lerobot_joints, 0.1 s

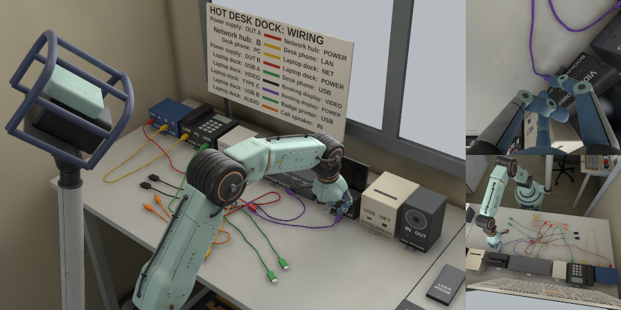R joints 10 19 79 7 55 -18, 602 -79 57, 23 3 -97, 97 9 23, 28, tips 0 29 102, 16 9 146, -17 10 147. Torso joints 41. Base. Camera -501 -759 1179, 59 56 -58, 65 -76 -7
{"j1.pos": 9.7, "j2.pos": 18.9, "j3.pos": 79.4, "j4.pos": 7.2, "j5.pos": 55.4, "j6.pos": -18.0, "grip.pos": 20, "thumb_x.pos": 0.0, "thumb_y.pos": 28.5, "thumb_z.pos": 102.2, "index_x.pos": 16.2, "index_y.pos": 9.1, "index_z.pos": 146.2, "middle_x.pos": -16.5, "middle_y.pos": 9.8, "middle_z.pos": 146.7, "t1.pos": 41.3, "forward.pos": 0.0, "left.pos": 0.0, "turn_left.pos": 0.0}

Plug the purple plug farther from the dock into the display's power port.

{"j1.pos": 9.6, "j2.pos": 19.4, "j3.pos": 78.8, "j4.pos": 7.0, "j5.pos": 55.7, "j6.pos": -17.8, "grip.pos": 20, "thumb_x.pos": 0.0, "thumb_y.pos": 28.4, "thumb_z.pos": 101.7, "index_x.pos": 16.2, "index_y.pos": 9.2, "index_z.pos": 146.2, "middle_x.pos": -16.4, "middle_y.pos": 9.8, "middle_z.pos": 146.8, "t1.pos": 41.3, "forward.pos": 0.0, "left.pos": 0.1, "turn_left.pos": 0.0}
